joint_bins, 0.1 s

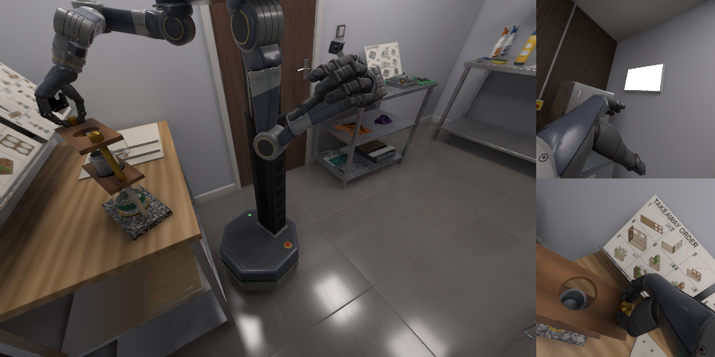R joints 43 98 -92 110 62 -73 75, 501 -135 1177, 0 0 -100, 100 -3 0, 19, tips 18 32 122, 23 67 124, 6 66 123, -10 40 62, -21 39 56. L joints 88 11 20 113 101 -93 -11, 238 478 1280, 92 -28 -26, -38 -63 -67, 96, tips 15 12 123, 21 -106 124, 4 -106 125, -13 -107 122, -28 -104 102. Torso joints 745. Base. Camera 497 667 1385, -53 -58 -62, -71 70 -5

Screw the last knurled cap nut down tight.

135 125 130 126 136 140 100 99 127 117 131 129 133 129 128 132 129 128 128 130 127 128 129 128 128 128 128 128 128 128 255 128 128 128 128 128 128 128 128 128 128 128 128 128 128 128 128 128 128 128
